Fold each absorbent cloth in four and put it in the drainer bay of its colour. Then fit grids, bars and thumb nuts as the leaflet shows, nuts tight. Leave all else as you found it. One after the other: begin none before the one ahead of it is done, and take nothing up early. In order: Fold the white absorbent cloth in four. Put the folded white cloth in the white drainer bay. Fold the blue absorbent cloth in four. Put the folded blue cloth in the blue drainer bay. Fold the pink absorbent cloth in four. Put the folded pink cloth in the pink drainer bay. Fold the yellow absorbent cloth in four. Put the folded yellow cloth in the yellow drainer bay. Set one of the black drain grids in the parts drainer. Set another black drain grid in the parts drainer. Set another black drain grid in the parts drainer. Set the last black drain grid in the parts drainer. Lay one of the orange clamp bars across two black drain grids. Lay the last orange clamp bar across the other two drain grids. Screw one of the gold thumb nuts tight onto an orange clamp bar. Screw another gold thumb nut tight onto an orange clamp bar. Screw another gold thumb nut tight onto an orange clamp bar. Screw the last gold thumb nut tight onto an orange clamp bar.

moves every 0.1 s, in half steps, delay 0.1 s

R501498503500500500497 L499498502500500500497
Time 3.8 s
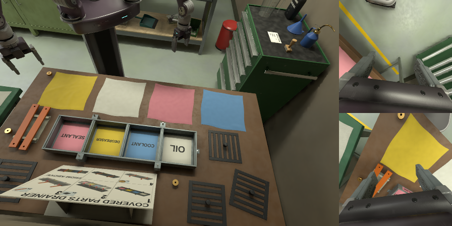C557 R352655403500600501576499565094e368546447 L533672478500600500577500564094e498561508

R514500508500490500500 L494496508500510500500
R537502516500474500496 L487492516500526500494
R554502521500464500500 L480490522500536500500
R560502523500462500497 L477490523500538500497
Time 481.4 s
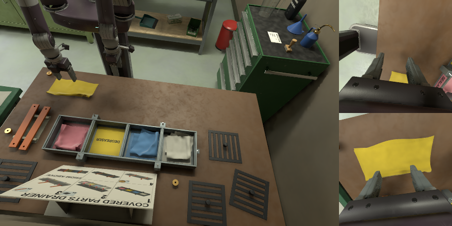C557 R379683414500600500600500490069e369567450 L446673422500600500490500401055e446551451

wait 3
R498500502 L498498502
hold
hold
R498498502
hold
R498502502
R498520504
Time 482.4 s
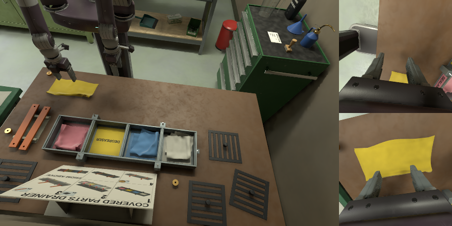C557 R379683414500600501600500490069e369567450 L446673422500600500490500401055e446551451

R499538506500502500500
R497546506
R497544506498502500500
R497540506498502500500
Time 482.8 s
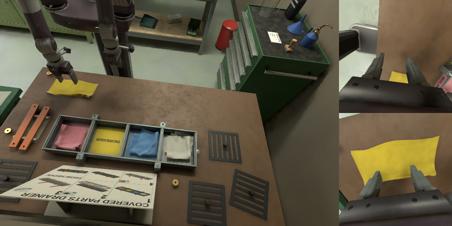C557 R378691414500600501599500489069e369573447 L446673422500600500490500401055e446551451

R498534504
R498530504500504500500
R498524504
R500520502
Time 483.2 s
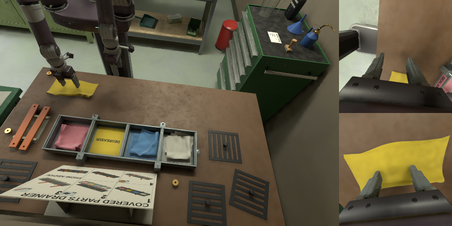C557 R378699415500600501599500487069e370578444 L446673422500600500490500401055e446551451

R500516502
R500514502
R498512502
R498508502
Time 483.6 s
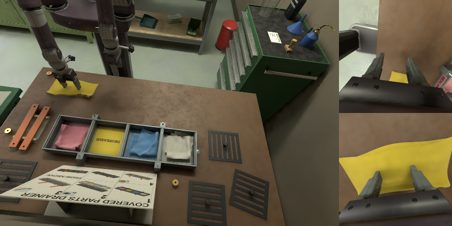C557 R378702415500600501599500487069e370581443 L446673422500600500490500401055e446551451

R500504502
hold
hold
hold
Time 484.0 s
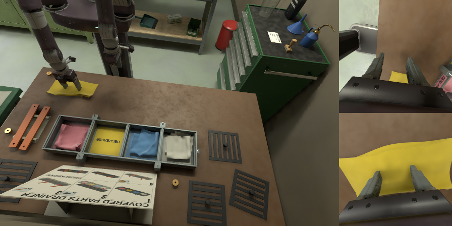C557 R378703415500600501599500487069e370582443 L446673422500600500490500401055e446551451

R498502502
R498502502500500498492
hold
R500502500500500500500
hold
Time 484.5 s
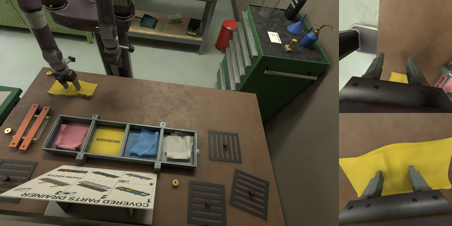C557 R378703415500600501599500487061e370582443 L446673422500600500490500401055e446551451

R500502502
hold
R498502502500500500493
hold
hold
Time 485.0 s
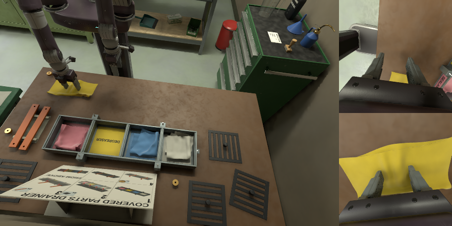C557 R378703415500600501599500487055e370582443 L446673422500600500490500401055e446551451

hold
R500502502500500500493
hold
hold
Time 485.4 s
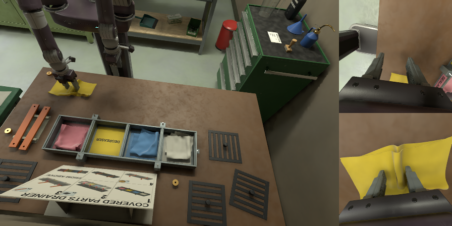C557 R378703415500600501599500487048e370582443 L446673422500600500490500401055e446551451

hold
R498502502500500498493
hold
hold
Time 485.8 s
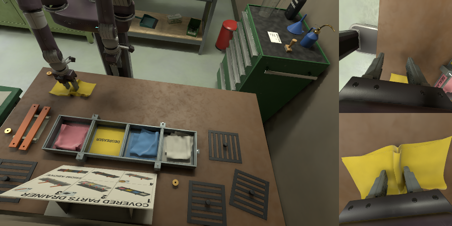C557 R378703415501600501599499487041e370582443 L446673422500600500490500401055e446551451

hold
R500502502500500500493
hold
hold
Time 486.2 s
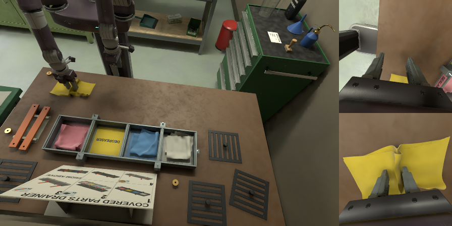C557 R378703415500600501599500487034e370582443 L446673422500600500490500401055e446551451

hold
R498504502500500500493
hold
hold
hold
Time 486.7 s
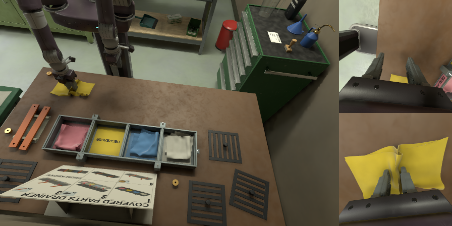C557 R378703415500600501599500487027e370582443 L446673422500600500490500401055e446551451

R500504504500500500492
hold
hold
hold
R498504504500500500493
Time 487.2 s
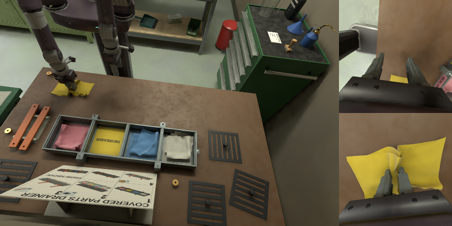C557 R378703415500600500599500487019e370582443 L446673422500600500490500401055e446551451

hold
hold
hold
R498504504500500500495
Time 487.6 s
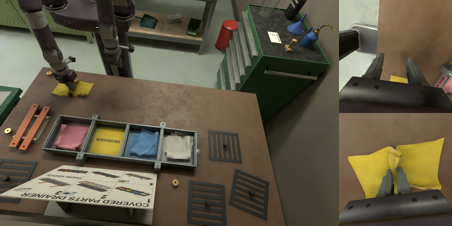C557 R378703415500600500599500487013e370582443 L446673422500600500490500401055e446551451

hold
hold
hold
R498504502500500500494
hold
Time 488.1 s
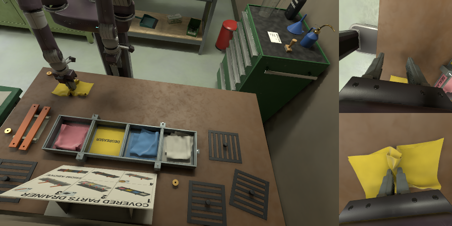C557 R378703415500600500599500487010e370582443 L446673422500600500490500401055e446551451

R500504502500500500495
R500504502500500500495
R500504504500500500495
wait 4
R498502502
R498500502
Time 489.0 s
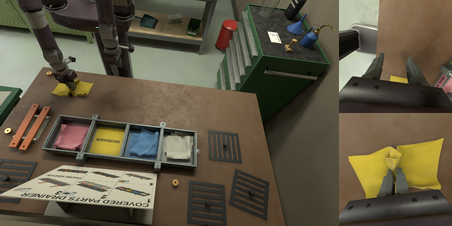C557 R378703415500600500599500487010e370582443 L446673422500600500490500401055e446551451

R500498502
R500496502
R500494502
hold
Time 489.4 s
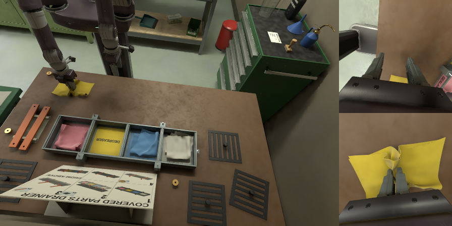C557 R378703415500600500599500487008e370581443 L446673422500600500490500401055e446551451

R498494504
R498494504
hold
hold
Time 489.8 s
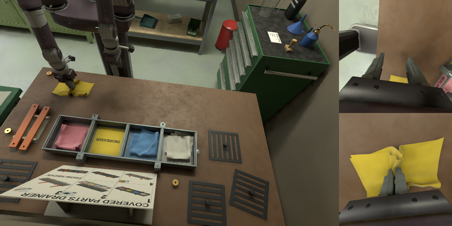C557 R378702415500600500599500487008e370581443 L446673422500600500490500401055e446551451

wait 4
R500492502
R500486502
R500482500
R500482500
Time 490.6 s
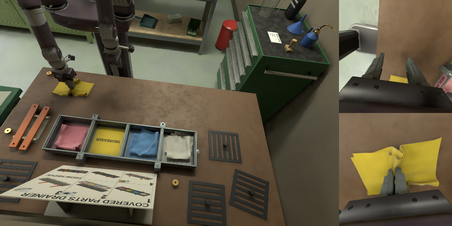C557 R378700415500600500599500487007e370579444 L446673422500600500490500401055e446551451

R498484502
R498484502
R498482502
R500482502
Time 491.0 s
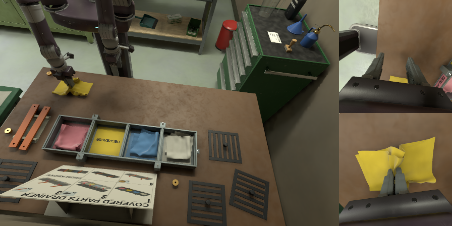C557 R378697415500600500599500487007e370576445 L446673422500600500490500401055e446551451

R500484502
R500484502
R500484502
R498484502
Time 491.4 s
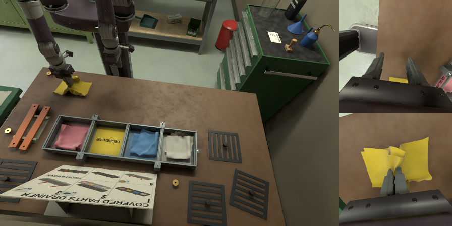C557 R378694415500600500599500487007e369574446 L446673422500600500490500401055e446551451

R498488502
hold
hold
hold
R500492502
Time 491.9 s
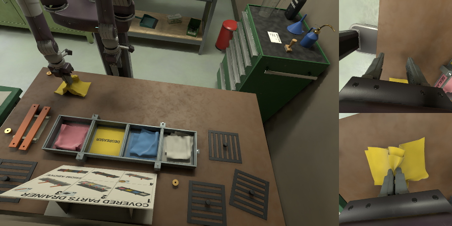C557 R378692415500600500599500487007e369573447 L446673422500600500490500401055e446551451

R500484502
R500478502
R500478502
R498480502
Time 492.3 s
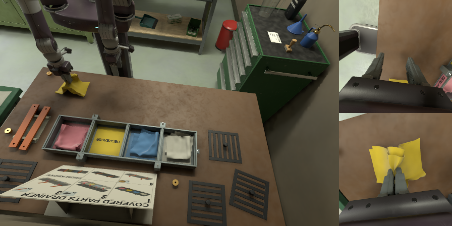C557 R378689415500600500599500487007e369570449 L446673422500600500490500401055e446551451

R498480502
R498480502
R500480502
R500480502
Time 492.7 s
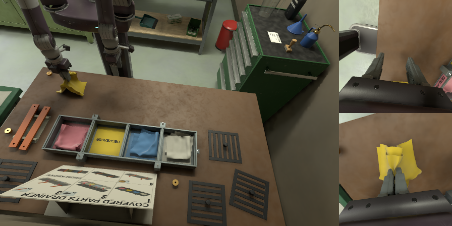C557 R378685415500600500599500487007e368567450 L446673422500600500490500401055e446551451

R500480502
R498486502
hold
hold
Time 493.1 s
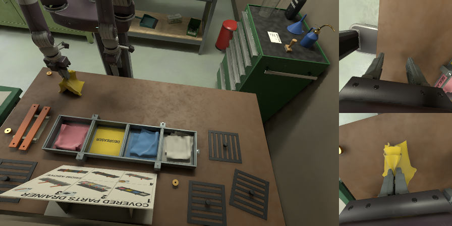C557 R378682415500600500599500487007e368565451 L446673422500600500490500401055e446551451

hold
hold
R500486502
R500472502
R500466502
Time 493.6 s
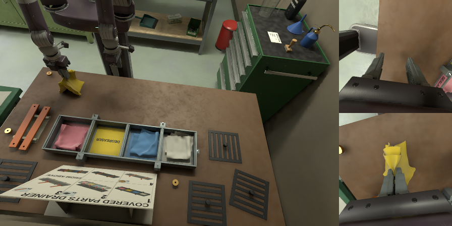C557 R378680415500600500599500487007e368563453 L446673422500600500490500401055e446551451

R500468502
R498470502
R498472502
R498476502
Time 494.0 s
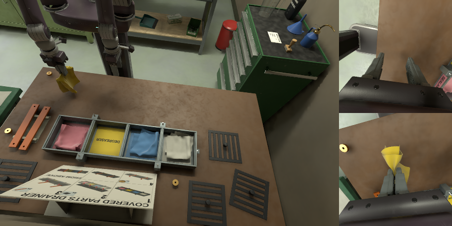C557 R378673415500600500599500487007e367559455 L446673422500600500490500401055e446551451

R500478502
R500482502
R500486502500502500500
R500492502500510500500
